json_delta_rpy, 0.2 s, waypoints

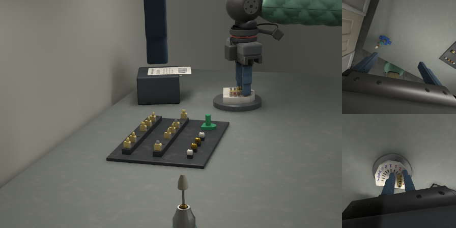R 577 -674 49, 0 0 -100, -29 96 0, 23. L 773 72 319, 0 0 -100, 0 -100 0, 110. Base. Camera 762 699 437, 0 -95 -31, -100 1 -4

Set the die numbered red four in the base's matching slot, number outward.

{"right": {"position": {"x": 0.1, "y": -0.9, "z": -0.5}, "rotation": {"roll": -0.4, "pitch": -0.1, "yaw": 0.1}, "grip": 0.17}, "left": {"position": {"x": 0.4, "y": 0.2, "z": -0.2}, "rotation": {"roll": -0.1, "pitch": -0.1, "yaw": 0.0}}, "base": {"forward": 0.3, "left": -0.1, "turn_left": 0.0}}
